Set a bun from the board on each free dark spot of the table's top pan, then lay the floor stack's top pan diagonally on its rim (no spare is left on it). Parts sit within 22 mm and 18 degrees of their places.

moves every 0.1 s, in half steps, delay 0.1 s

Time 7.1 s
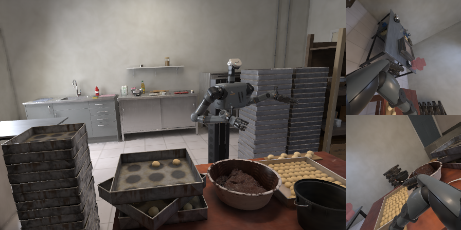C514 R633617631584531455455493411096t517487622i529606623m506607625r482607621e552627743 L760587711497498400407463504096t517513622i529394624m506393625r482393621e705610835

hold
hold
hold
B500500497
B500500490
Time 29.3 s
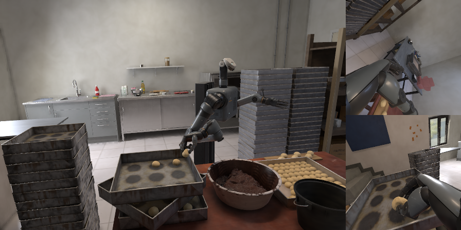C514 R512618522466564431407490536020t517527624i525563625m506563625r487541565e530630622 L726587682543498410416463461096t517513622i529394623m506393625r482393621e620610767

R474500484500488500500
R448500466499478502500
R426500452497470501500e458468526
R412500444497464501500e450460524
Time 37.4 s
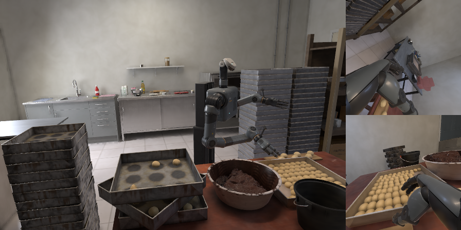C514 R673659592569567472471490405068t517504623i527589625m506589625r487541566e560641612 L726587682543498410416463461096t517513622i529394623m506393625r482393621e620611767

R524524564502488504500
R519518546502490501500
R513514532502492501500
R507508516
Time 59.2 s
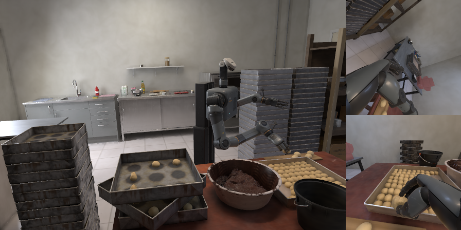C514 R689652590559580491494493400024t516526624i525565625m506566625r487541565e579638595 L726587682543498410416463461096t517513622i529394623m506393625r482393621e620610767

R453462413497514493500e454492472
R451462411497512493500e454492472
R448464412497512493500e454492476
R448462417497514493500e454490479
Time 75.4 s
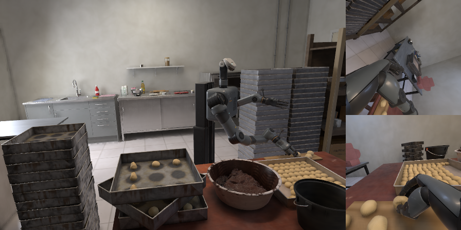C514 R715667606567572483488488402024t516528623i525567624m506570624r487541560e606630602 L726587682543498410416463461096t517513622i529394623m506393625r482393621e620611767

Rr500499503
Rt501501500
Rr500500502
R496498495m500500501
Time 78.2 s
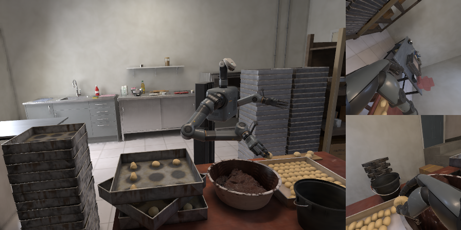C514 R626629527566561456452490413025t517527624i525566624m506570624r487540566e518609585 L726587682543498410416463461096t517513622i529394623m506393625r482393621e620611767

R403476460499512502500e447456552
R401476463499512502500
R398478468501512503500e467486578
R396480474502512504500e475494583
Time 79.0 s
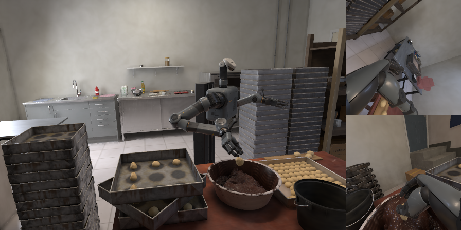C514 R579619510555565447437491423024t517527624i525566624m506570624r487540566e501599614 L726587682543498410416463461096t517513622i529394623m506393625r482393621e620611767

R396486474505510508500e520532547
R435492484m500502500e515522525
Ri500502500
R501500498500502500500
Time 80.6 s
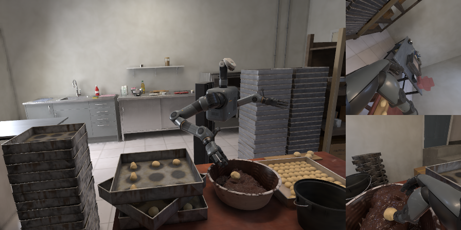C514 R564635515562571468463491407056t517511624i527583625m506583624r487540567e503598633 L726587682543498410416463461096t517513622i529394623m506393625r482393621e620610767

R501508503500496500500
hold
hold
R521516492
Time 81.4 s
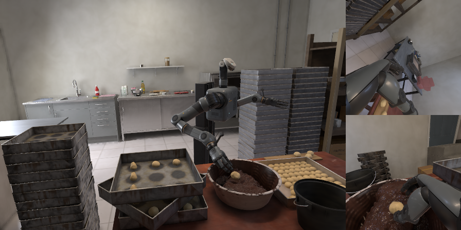C514 R572643513563572471467491406056t517511624i527583625m506583624r487540567e506606629 L726587682543498410416463461096t517513622i529394623m506393625r482393621e620610767

R518526494500498500500e513522489
R508514498
hold
hold
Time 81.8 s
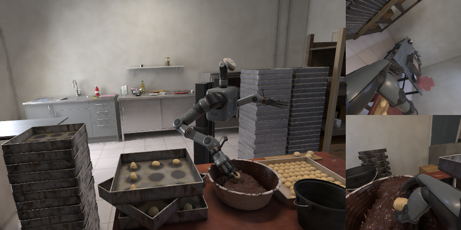C514 R576648511563572472468491406056t517511624i527583625m506583624r487540567e509611626 L726587682543498410416463461096t517513622i529394623m506393625r482393621e620611767

hold
R500502500
R500506500500502500500
R500508500
R500510500
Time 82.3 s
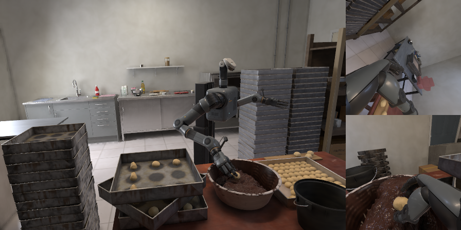C514 R576649511563572471467491406056t517511624i527583625m506583624r487540567e509611626 L726587682543498410416463461096t517513622i529394623m506393625r482393621e620611767

R502508501
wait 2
R498500499
hold
R500500500t500507500i500495500m500495500
R502502501498498499500t500513500i499490500m500489500
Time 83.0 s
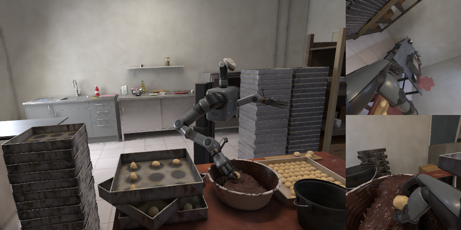C514 R576651511563572471467491406056t517511624i527583625m506583624r487540567e510612627 L726587682543498410416463461096t517513622i529394623m506393625r482393621e620611767

Ri499489500m500488500
R500502500497498501500t500504499i500498499m500498499
R500502500497498501500t501514497i499493498m500494498r500500498
R500502500497496501500t500499500i500498500m500499500r500499500
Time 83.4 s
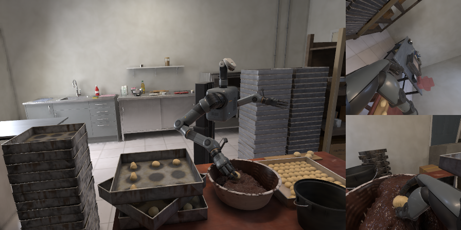C514 R576651511563572471469489406035t517522624i526573625m506573624r487540567e511613627 L726587682543498410416463461096t517513622i529394623m506393625r482393621e620611767

R500500500496496502500t501509498i499493499m500494499r500500499
Rt502520494i499488498m500488497r500500497
R500502500497496501500t502525492i499486497m500486496
R501502498496496502500t501517495i499490498m500490497r500500497
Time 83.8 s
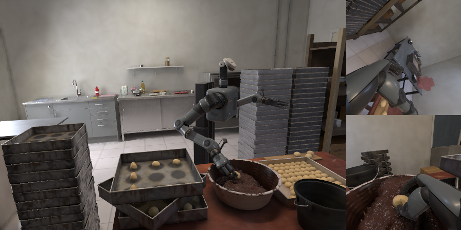C514 R576651511563572471471487405021t518530622i525567624m506569623r487540565e510612627 L726587682543498410416463461096t517513622i529394623m506393625r482393621e620611767

R500500500496496502500t500507499i500495499m500494499r500500497
R500500500497496501500t500502500i500497500m500497500
R500498500t500500501r500500497
R500496500t500501500i500497500m500497500
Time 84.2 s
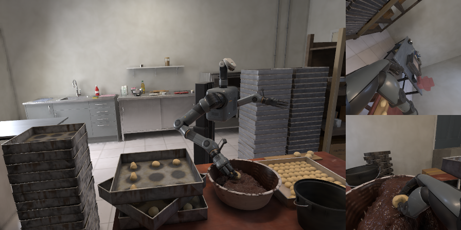C514 R576651511563572471474484405014t517534622i525564624m506565623r487540561e510612627 L726587682543498410416463461096t517513622i529394623m506393625r482393621e620611767

R500484500503502499500t500501500i500498500m500498500r500501498
R500470500504506498500t500501500r500502499
R502456501507508497500t500501500m500498500r500501501
R500452500509510496500t500501500i500499500r500500503
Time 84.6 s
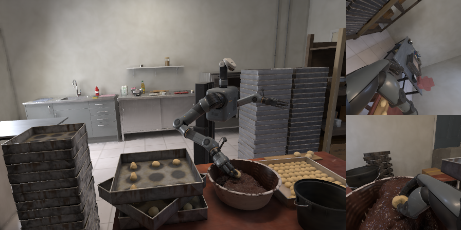C514 R576649511563572471473485405018t517530623i525564625m506565624r487541559e509611627 L726587682543498410416463461096t517513622i529394623m506393625r482393621e620611767

R500460500507508497500t500501500r500499504
hold
R500496500r500500502
Rr500500502
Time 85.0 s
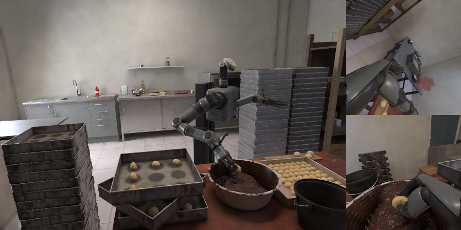C514 R576640511563572471467491406019t517529624i525563625m506565625r487541562e507608626 L726587682543498410416463461096t517513622i529394623m506393625r482393621e620611767

Rt500501500
R489486495500506500500r500500502e494490499
R467464489500516500500e491486504
R446446486500524500500e492486509
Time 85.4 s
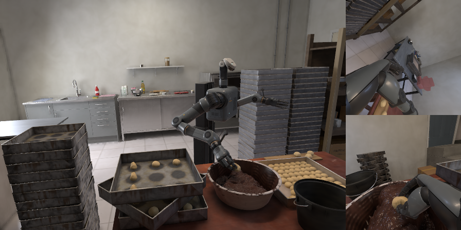C514 R574638510562572468464491407020t517528624i525563625m506565625r487541565e506607626 L726587682543498410416463461096t517513622i529394623m506393625r482393621e620611767

R432436482501528498500e494488510
R424432479501530498500e502500508
R419436476500530500500e510516506
R415444474498528499500e520530503
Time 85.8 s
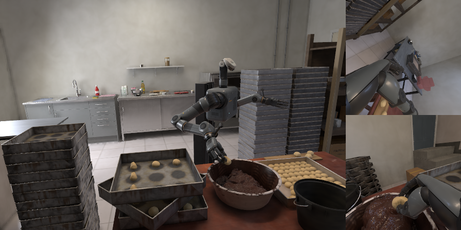C514 R559624506555571456445491417020t517528624i525563625m506565625r487541565e505605627 L726587682543498410416463461096t517513622i529394623m506393625r482393621e620610767

R409454473497524498500e516522500
R403466471495520497500e514520499
R399478469493518496500e514520499
R398490468493514496500e505508496
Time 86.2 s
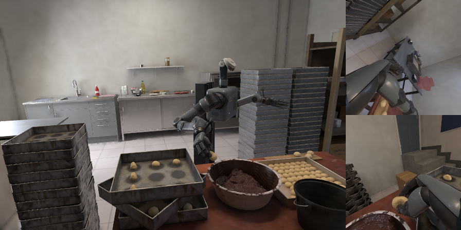C514 R541615500549569447433491426020t517528624i525563625m506565625r487541565e508610628 L726587682543498410416463461096t517513622i529394623m506393625r482393621e620610767

R398498468495512497500e494494494
R397506470497510498500e486484489
R398514468502510501500e492494479
R399524469504510505500e500506469
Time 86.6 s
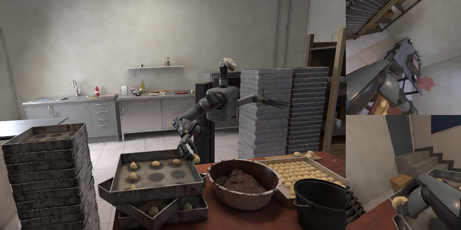C514 R516615492546566440426491433020t517528624i525563625m506565625r487541565e507609626 L726587682543498410416463461096t517513622i529394623m506393625r482393621e620610767

R402532468506508506500e498500468
R405540468504508505500e492490467
R407544469505508503500
R410548471505508503500
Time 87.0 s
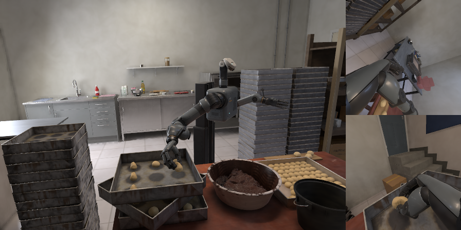C514 R495623485540570441423491437020t517528624i525563625m506565625r487541565e506607619 L726587682543498410416463461096t517513622i529394623m506393625r482393621e620610767

R413550473502508504500
R426552476501506503500
R445556483502506501500
R467552489
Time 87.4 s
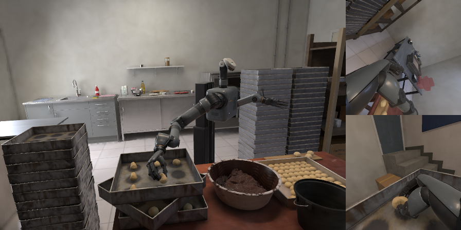C514 R479632480537571441420492440020t517528624i525563625m506565625r487541565e505605611 L726587682543498410416463461096t517513622i529394623m506393625r482393621e620611767

R486544496
R498528499
R500512500
hold
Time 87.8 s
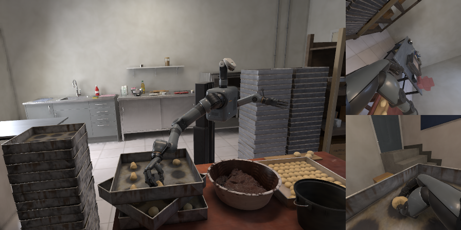C514 R474641479536572441420492441020t517528624i525563625m506565625r487541565e506606607 L726587682543498410416463461096t517513622i529394623m506393625r482393621e620611767

hold
Rm500499500r500499501
Rt500496500i501506501m500505501
R500496500t500485500i502517501m500516501
Rt500478500i502522500m500521500r500500501
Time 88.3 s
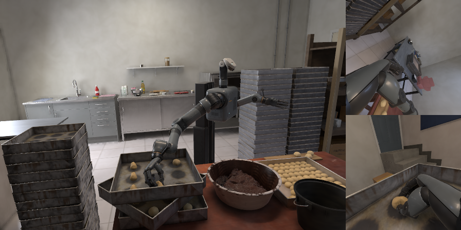C514 R474642479536572440419492441022t517527624i525564625m506566625r487540566e507607607 L726587682543498410416463461096t517513622i529394623m506393625r482393621e620611767

R500494500i502519499m500518499
R503490499t500490499
R511464502
R521438504499498502500
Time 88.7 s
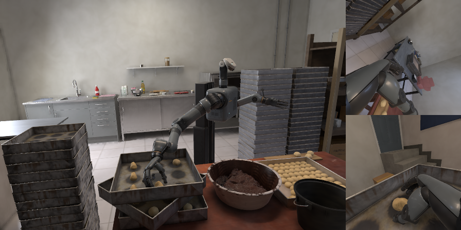C514 R474641479536572440419492441063t516507624i527587625m506587625r487540567e506606607 L726587682543498410416463461096t517513622i529394623m506393625r482393621e620611767

R547424508499496502500
R571426510500492500500e489486526
R583432513499490497500e491488527
R590438513499490497500e496496521
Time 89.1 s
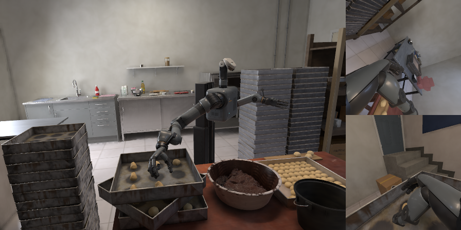C514 R484626480537572441421491439067t516505623i527589625m506589625r487540567e504604612 L726587682543498410416463461096t517513622i529394623m506393625r482393621e620611767

R595448513498490499500e501504517
R602458513497490498500e503508514
R606470515498490496500
R607480516498488496500
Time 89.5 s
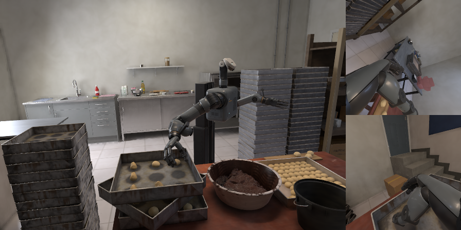C514 R504614483542570442425491434068t516505623i527589625m506589625r487540567e504605616 L726587682543498410416463461096t517513622i529394623m506393625r482393621e620611767

R608488515496488495500
R608494515496488495500
R608496515495488497500e520526498
R608498515495488497500e519524495
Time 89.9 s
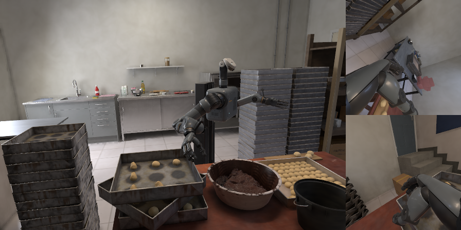C514 R528611487548567444430491429068t516505623i527589625m506589625r487540567e508610617 L726587682543498410416463461096t517513622i529394623m506393625r482393621e620611767

R609498517498488496500e520524491
R609498517498488496500e523524486
R609498517498488496500e524524484
R606498518498488496500e523524481
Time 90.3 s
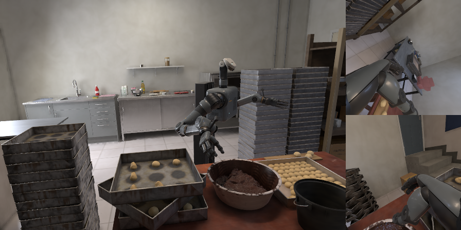C514 R551610490554565446436490424068t516505623i527589625m506589625r487540567e513616615 L726587682543498410416463461096t517513622i529394623m506393625r482393621e620611767

R608500519498488496500e525524478
R608500519498486496500
R607500521498486496500
R605500520499486497500
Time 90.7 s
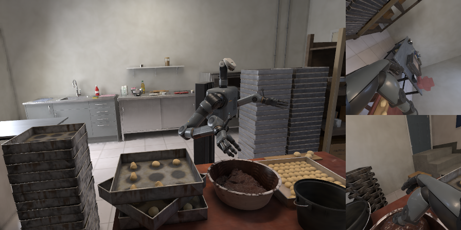C514 R575610495560562450443490419068t516505623i527589625m506589625r487540567e519621610 L726587682543498410416463461096t517513622i529394623m506393625r482393621e620611767

R607502521499486497500e528516466
R608502523498486499500e529514464
R605506527498486499500e533516469
R603506530499486497500e537518471
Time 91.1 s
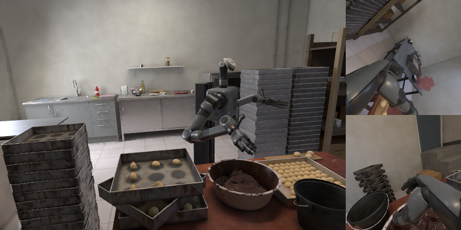C514 R595610499565561455450490414068t516505623i527589625m506589625r487540567e526626603 L726587682543498410416463461096t517513622i529394623m506393625r482393621e620611767

R602510536501486498500e536518475
R599514542500484500500e536516480
R596516547500484500500e537516485
R594518550501486498500e538516488
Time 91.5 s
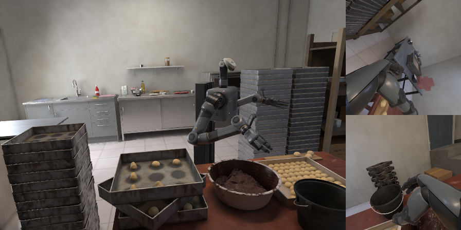C514 R618612506570560461459489410068t516505623i527589625m506589625r487540567e534629597 L726587682543498410416463461096t517513622i529394623m506393625r482393621e620611767

R592522553501486498500e537516492
R587526558500486500500e534514498
R584528563500486500500e534514502
R582530566502486501500e535514505
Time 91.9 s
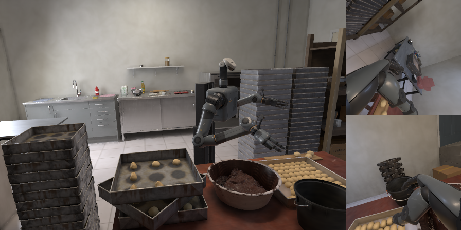C514 R641617520574560469469489405068t516505623i527589625m506589625r487540567e542633596 L726587682543498410416463461096t517513622i529394623m506393625r482393621e620611767

R578532568502486501500e534514506
R575532574502486501500e531514510
R572536574501486503500e530512512
R569536575501486503500e531512514
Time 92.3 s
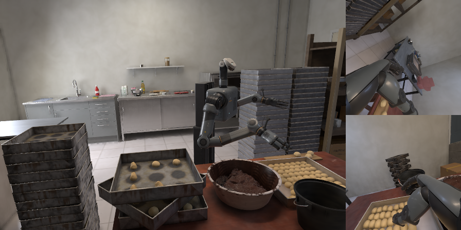C514 R658624535576561477479490403068t516505623i527589625m506589625r487540567e550636597 L726587682543498410416463461096t517513622i529394623m506393625r482393621e620611767

R568538577502488501500e531512514
R565538577502488501500e533510515
R564538579501488503500e532508517
R562538580501488503500e533508515
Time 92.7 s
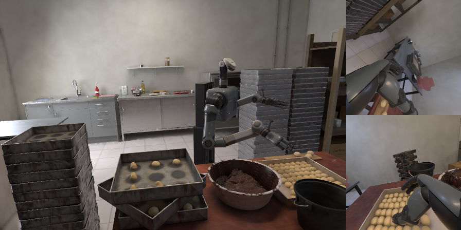C514 R673632552576562484488490401068t516505623i527589625m506589625r487540567e557638601 L726587682543498410416463461096t517513622i529394623m506393625r482393621e620611767

R560540581501486503500e535508516
R560540581501486503500e536506517
R562540582501488503500e538502500
R559540583501488503500e540498485
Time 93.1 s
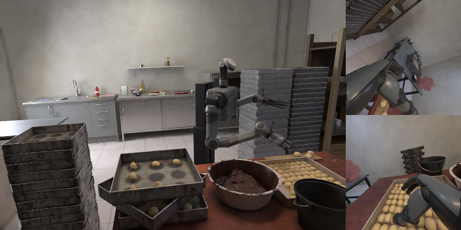C514 R686641570576564491497489401068t516505623i527589625m506589625r487540567e565640604 L726587682543498410416463461096t517513622i529394623m506393625r482393621e620611767

R557542584502488504500e544496478
R557542584502488504500e550494476
R557542584501488503500e556490469
R554542584501488503500e562484468
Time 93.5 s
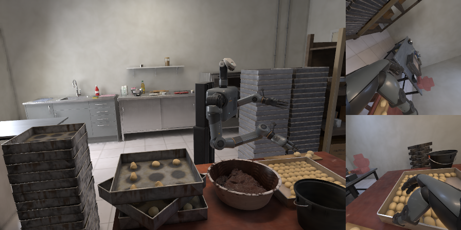C514 R699650589575566497506490401068t516505623i527589625m506589625r487540567e575639601 L726587682543498410416463461096t517513622i529394623m506393625r482393621e620611767

R553542582501488503500e562486491
R551540578501488503500e555492517
R543534568502490504500e546496528
R536526557501492503500e538496526
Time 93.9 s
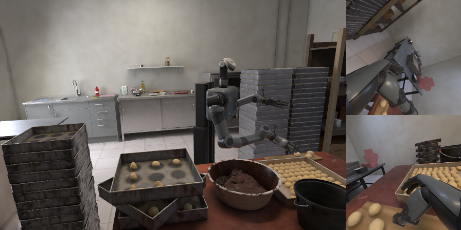C514 R710659607574567503514489402068t516505623i527589625m506589625r487540567e588637599 L726587682543498410416463461096t517513622i529394623m506393625r482393621e620610767

R526518542501494503500e528496519
R517514529
R509508515500498500500
R501502505500498500500
